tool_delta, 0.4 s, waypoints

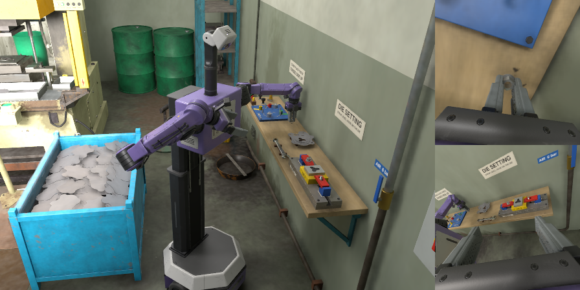R 90 603 1310, 76 44 47, 36 31 -88, 94. L 500 981 2212, 1 100 0, 97 -1 25, 18. Base. Camera 1018, 1 47 88, 100 -1 0

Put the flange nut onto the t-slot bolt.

R500501499 L388470400500500503482 B500500500
